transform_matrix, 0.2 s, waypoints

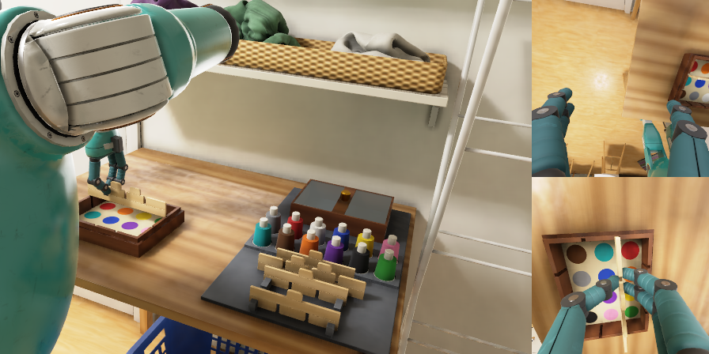R 455 61 76, 11 2 -99, 99 -9 11, 0, tips 0 -8 144, 12 8 146, -12 8 146. L 441 327 209, 0 0 -100, 0 -100 0, 126, tips 0 75 145, 12 -74 147, -12 -74 147. Base. Camera -318 -494 498, 90 22 -38, 27 -96 8
right matrix: 0.086 0.990 0.111 0.455 0.996 -0.088 0.019 0.061 0.028 0.109 -0.994 0.076; gripper: 0.000; thumb: 0.000 -0.008 0.144; index: 0.012 0.008 0.146; middle: -0.012 0.008 0.146
left matrix: 1.000 0.001 0.002 0.441 0.001 -1.000 0.004 0.327 0.002 -0.004 -1.000 0.209; gripper: 0.126; thumb: 0.000 0.075 0.145; index: 0.012 -0.074 0.147; middle: -0.012 -0.074 0.147
base: 0.000 0.000 0.000

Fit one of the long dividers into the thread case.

right matrix: 0.086 0.990 0.112 0.459 0.996 -0.089 0.018 0.061 0.028 0.110 -0.994 0.075; thumb: 0.000 0.013 0.132; index: 0.012 -0.010 0.137; middle: -0.012 -0.010 0.137
left matrix: 1.000 0.001 0.002 0.441 0.001 -1.000 0.004 0.327 0.002 -0.004 -1.000 0.210
